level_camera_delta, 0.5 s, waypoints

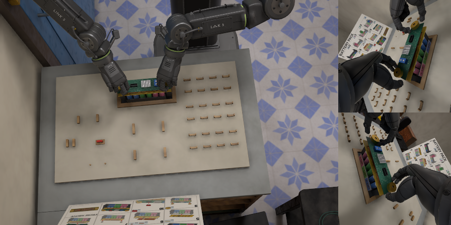R -231 1248 521, -9 99 -7, 63 1 -78, 33, tips 13 16 105, 20 62 105, 5 62 105, -9 34 55, -18 33 50. L -71 1247 533, 11 99 -6, 50 0 87, 33, tips 12 -17 104, 20 -62 105, 5 -62 105, -8 -34 55, -18 -33 50. Base. Camera 1364, -5 95 32, 100 6 0

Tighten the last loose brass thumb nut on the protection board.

R500500500500500500499t500501500m501500500r500500500l500500500 L495503500500500500499t500499500i500500500m500502500r500501500l500500500 B500500500
